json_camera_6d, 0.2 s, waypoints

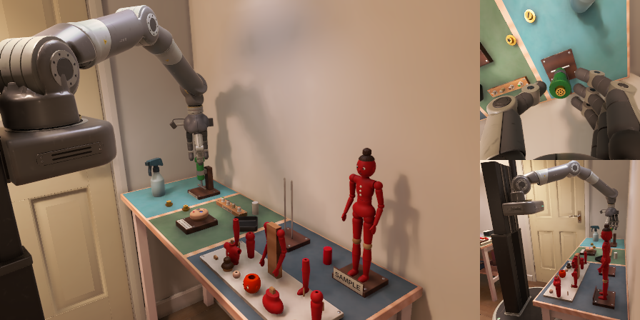R -163 -13 1458, 5 96 28, -18 -27 95, 49, tips 0 -37 176, 30 35 178, 0 35 179, -30 34 178. Base. Camera 1243, -5 -96 -28
{"arm": {"position": [-0.163, -0.013, 1.458], "rotation": [-0.982, 0.096, -0.163, -0.183, -0.267, 0.946], "gripper": 0.049, "thumb": [0.000, -0.037, 0.176], "index": [0.030, 0.035, 0.178], "middle": [0.000, 0.035, 0.179], "ring": [-0.030, 0.034, 0.178]}, "base": [0.000, 0.000, 0.000]}

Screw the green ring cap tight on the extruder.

{"arm": {"position": [-0.163, -0.012, 1.458], "rotation": [-0.806, 0.202, -0.556, -0.590, -0.201, 0.782], "gripper": 0.049, "thumb": [0.000, -0.037, 0.176], "index": [0.030, 0.034, 0.178], "middle": [0.000, 0.036, 0.178], "ring": [-0.030, 0.034, 0.178]}, "base": [0.000, 0.000, 0.000]}
